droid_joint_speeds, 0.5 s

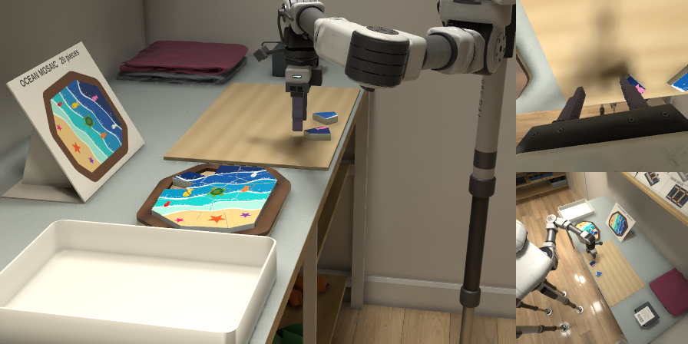R joints -47 97 82 135 80 91 -70, 553 -122 67, 1 1 -100, -34 -94 -1, 65. Torso joints 553. Base. Camera 939 1526 626, -16 -91 -37, -98 18 -2

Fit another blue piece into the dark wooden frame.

[0.27, 0.04, 0.06, 0.19, 0.02, -0.11, -0.67, 0.41, -0.003, 0.000, 0.000, 0.000]
